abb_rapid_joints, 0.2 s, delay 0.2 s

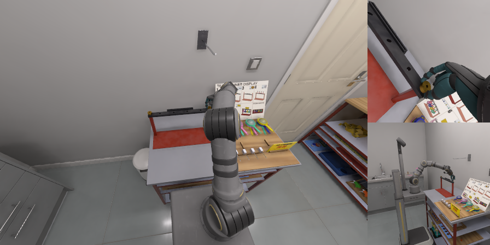R joints -13 33 -42 85 57 47 -61, 591 -98 1048, 0 0 -100, 98 20 0, 3, tips 0 26 104, 24 48 105, 5 36 61. Torso joints 582. Base. Head -8 47. Camera 18 147 1554, 67 -9 -73, -14 -99 0
MoveAbsJ [-13.3,32.7,-41.7,85.2,56.5,46.9,-61.1], vmax, fine, tool0;
g_MoveTo 3.0;
Set_thumb [-0.3,26.4,104.2];
Set_index [24.5,47.8,104.7];
Set_middle [5.5,36.2,61.2];
Set_torso [581.8];
Set_base [0.0,0.0,0.0];
Set_head [-8.0,47.1];

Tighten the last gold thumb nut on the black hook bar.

MoveAbsJ [-13.3,32.7,-41.7,85.1,56.5,46.9,-61.0], vmax, fine, tool0;
g_MoveTo 0.0;
Set_thumb [13.1,34.0,102.1];
Set_index [17.3,41.5,101.3];
Set_middle [5.5,36.1,60.8];
